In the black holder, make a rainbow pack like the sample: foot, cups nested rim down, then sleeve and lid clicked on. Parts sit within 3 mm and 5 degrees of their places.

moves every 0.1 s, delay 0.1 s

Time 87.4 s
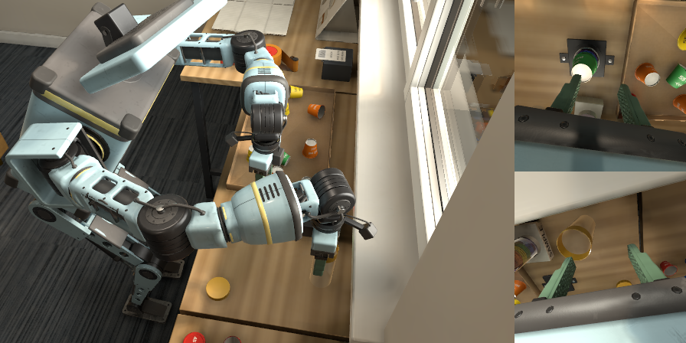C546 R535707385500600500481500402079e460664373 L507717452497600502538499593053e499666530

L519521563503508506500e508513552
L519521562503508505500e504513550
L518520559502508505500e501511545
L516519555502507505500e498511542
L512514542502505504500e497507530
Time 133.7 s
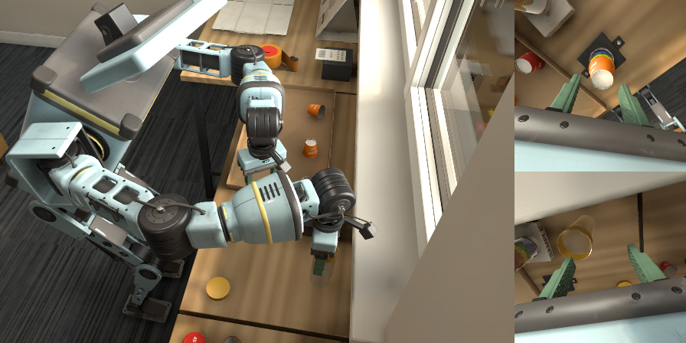C546 R535707385500600500481500402079e460664373 L505711442500600499408500462056e496670519

L526505541500491500500e511502539
L530514548500490500500
L531518551500489501500
L531520551501488501500
L532518551501488500500
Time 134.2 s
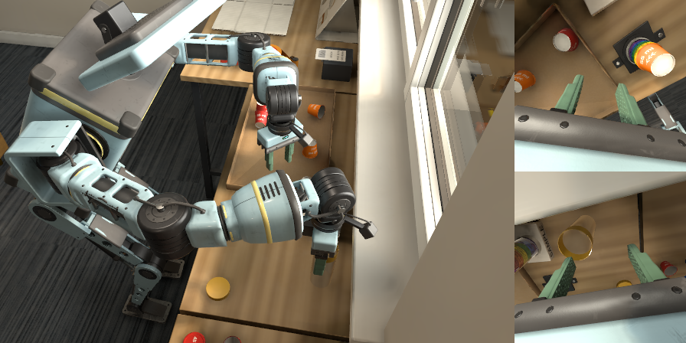C546 R535707385500600500481500402079e460663373 L517714463500600499415499448049e500673537

L531518551500489500500e500509543
L531518551500489500500e498507540
L532517550500488500500e496508536
L531517549501489500500e495507531
L528516545501490500500
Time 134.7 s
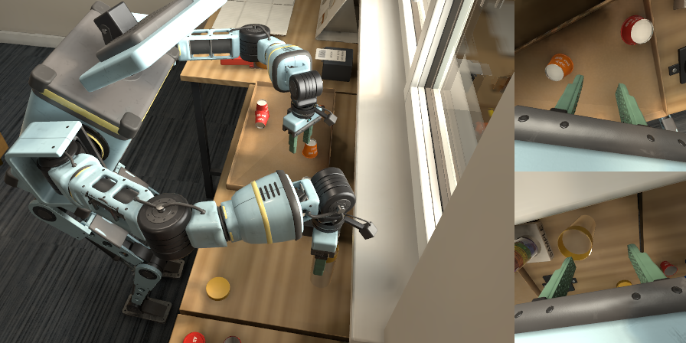C546 R535707385500600500481500402079e460664373 L537725493500600499430499429049e500679562

L521512534500492500500
L514508522500495499500
L506504510
L502501503
L500500500
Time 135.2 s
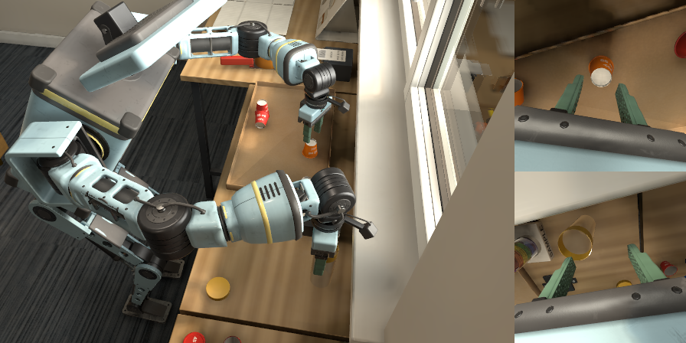C546 R535707385500600500481500402079e460664373 L545730506500600500437500422049e499681568

hold
hold
L500504499
L500510499
L500517499
L500520499
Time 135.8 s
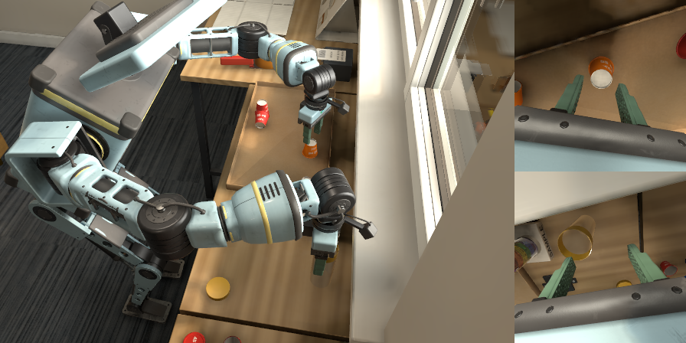C546 R535707385500600500481500402079e460664373 L545733506500600500437500422049e498683568

L499518499500499500500
L499513499
L500507499
hold
hold
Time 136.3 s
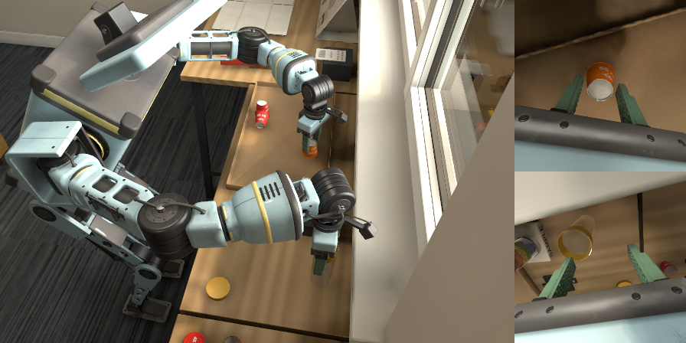C546 R535707385500600500481500402079e460664373 L545740505500600500438500422049e498686567

L500499500500500500492
hold
hold
hold
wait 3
L500500500500500500497
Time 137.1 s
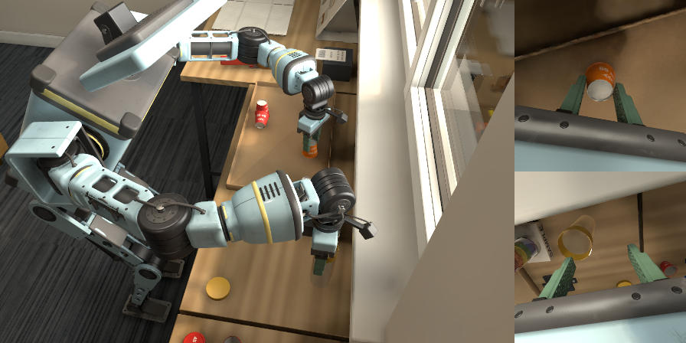C546 R535707385500600500481500402079e460664373 L545739505500600500438500422041e498686567

L500500500500500500497
hold
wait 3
L499494499500501500500
L497487495
L491478486500503500500e503488493
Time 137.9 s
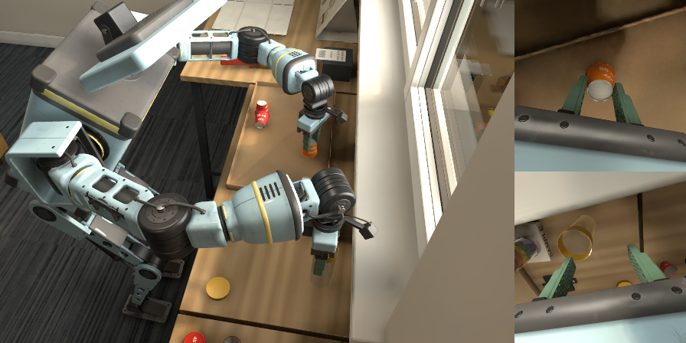C546 R535707385500600500481500402079e460664373 L544738505500600500437500422039e498686567

L485474475500506501500e504485487
L478473464500508500500e505486480
L473476457500510500500e505489474
L471477453500511500500e505488468
L470477452500511500500
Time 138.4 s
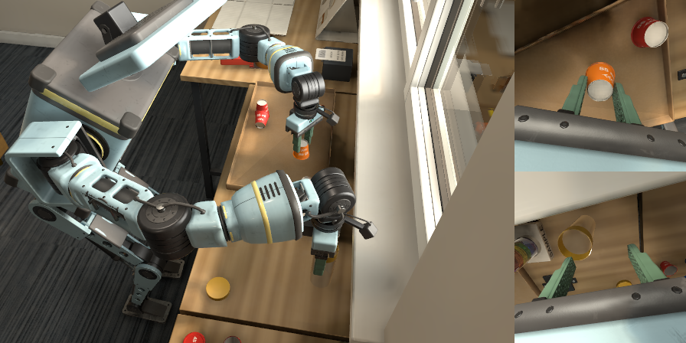C546 R535707385500600500481500402079e460664373 L532723485500600500426500433039e501678555

L470477453500511500500
L471476453500511500500
L471477453500511501500
L471477452500511501500e494484458
L471478453500511500500
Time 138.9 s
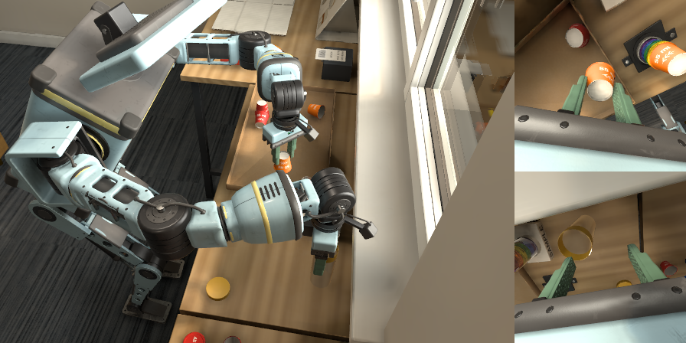C546 R535707385500600500481500402079e460664373 L516711460500600500414500450039e500671534

L471478454499510500500
L474485459499509500500
L479493467500508500500
L487502479500505500500
L494506490
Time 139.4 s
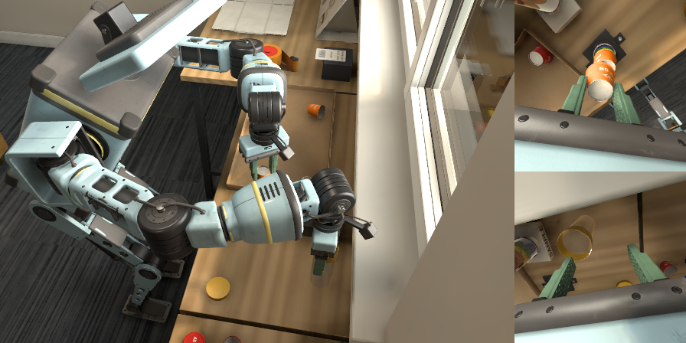C546 R535707384500600500481500402079e460664373 L503705441500600500407500464039e494667515

L499505497
hold
hold
hold
L500505500
L500511500
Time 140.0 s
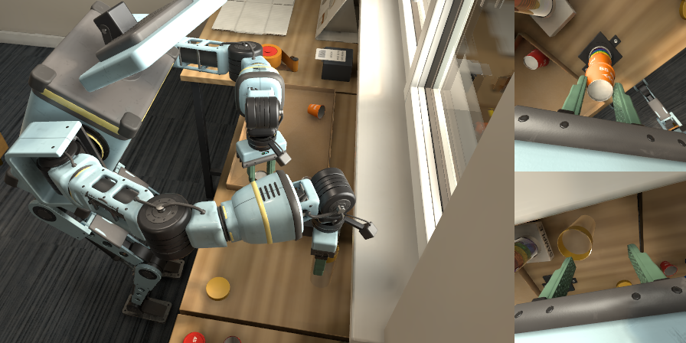C546 R535707385500600500481500402079e460664373 L503707440500600500407500464039e494668515

L500519500
L500524500e502510503
L500525500
L500521500
L500514500
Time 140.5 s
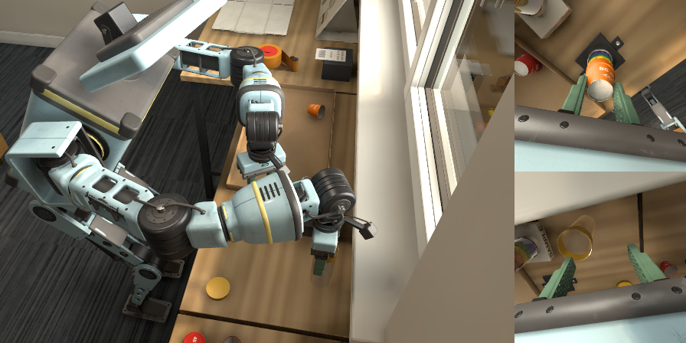C546 R535707385500600500481500402079e460664373 L503718440500600500407500464039e495674516

L500508500500500500518
hold
L500501500
hold
hold
